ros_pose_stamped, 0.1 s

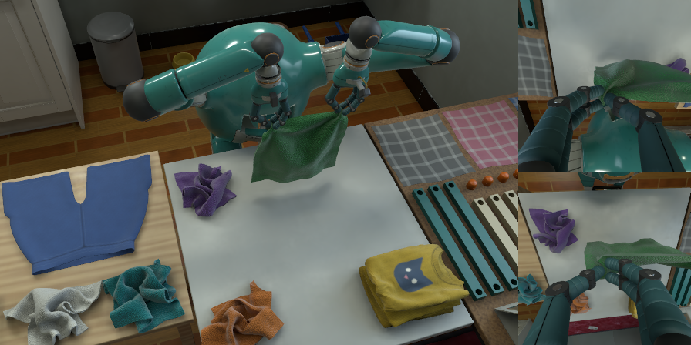R 349 -60 1080, 0 8 -100, 1 100 8, 0, tips 0 -9 143, 12 8 145, -12 8 145. L 350 131 1082, 0 -8 -100, -1 -100 8, 0, tips 0 8 143, 12 -9 145, -12 -9 145. Base. Camera 1166 -357 1993, -58 19 -79, 29 96 2
right_pose: {position: {x: 0.3495, y: -0.0603, z: 1.0803}, orientation: {x: -0.004, y: -0.999, z: -0.041, w: 0.001}}
right_gripper: {position: 0.0000}
right_thumb: {thumb_x: 0.0000, thumb_y: -0.0087, thumb_z: 0.1433}
right_index: {index_x: 0.0115, index_y: 0.0080, index_z: 0.1452}
right_middle: {middle_x: -0.0115, middle_y: 0.0081, middle_z: 0.1451}
left_pose: {position: {x: 0.3504, y: 0.1313, z: 1.0819}, orientation: {x: 0.999, y: -0.006, z: -0.001, w: 0.042}}
left_gripper: {position: 0.0000}
left_thumb: {thumb_x: 0.0000, thumb_y: 0.0076, thumb_z: 0.1435}
left_index: {index_x: 0.0115, index_y: -0.0089, index_z: 0.1454}
left_middle: {middle_x: -0.0115, middle_y: -0.0089, middle_z: 0.1451}
base: {forward: 0.0000, left: 0.0000, turn_left: 0.000}

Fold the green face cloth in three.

right_pose: {position: {x: 0.3269, y: -0.0593, z: 1.0703}, orientation: {x: -0.004, y: -0.999, z: -0.051, w: 0.003}}
right_thumb: {thumb_x: 0.0000, thumb_y: 0.0015, thumb_z: 0.1385}
right_index: {index_x: 0.0115, index_y: -0.0004, index_z: 0.1415}
right_middle: {middle_x: -0.0115, middle_y: 0.0002, middle_z: 0.1410}
left_pose: {position: {x: 0.3281, y: 0.1328, z: 1.0729}, orientation: {x: 0.998, y: -0.006, z: 0.000, w: 0.055}}
left_thumb: {thumb_x: 0.0000, thumb_y: -0.0034, thumb_z: 0.1382}
left_index: {index_x: 0.0115, index_y: -0.0005, index_z: 0.1416}
left_middle: {middle_x: -0.0115, middle_y: 0.0011, middle_z: 0.1411}
